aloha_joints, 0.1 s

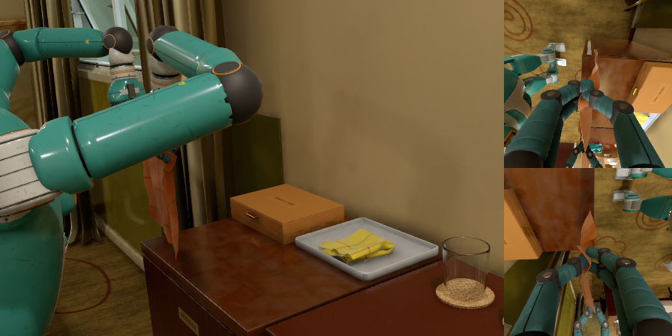R joints 118 42 -62 105 106 -87 -89, 402 52 249, 0 26 -97, -100 -1 0, 0, tips 0 -6 145, 12 5 147, -12 1 145. L joints 147 93 -109 120 -58 80 51, 401 245 247, 0 -17 -99, 100 1 0, 0, tips 0 -2 143, 12 0 144, -12 -3 147. Torso joints 422. Base. Camera -34 -1065 520, 48 84 -26, 86 -51 -7
[2.571, 1.620, -1.907, 2.090, -1.004, 1.396, 0.890, 0.00, 0.000, -0.002, 0.143, 0.012, 0.000, 0.144, -0.012, -0.003, 0.147, 2.054, 0.741, -1.075, 1.833, 1.841, -1.522, -1.558, 0.00, 0.000, -0.006, 0.145, 0.012, 0.005, 0.147, -0.012, 0.001, 0.145, 0.422, 0.000, 0.000, 0.000]

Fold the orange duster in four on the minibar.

[2.545, 1.615, -1.914, 2.083, -1.021, 1.374, 0.879, 0.00, 0.000, -0.027, 0.125, 0.012, 0.019, 0.133, -0.012, 0.020, 0.132, 2.034, 0.735, -1.086, 1.824, 1.819, -1.512, -1.572, 0.00, 0.000, 0.024, 0.125, 0.012, -0.022, 0.132, -0.012, -0.020, 0.133, 0.422, 0.000, 0.000, 0.000]
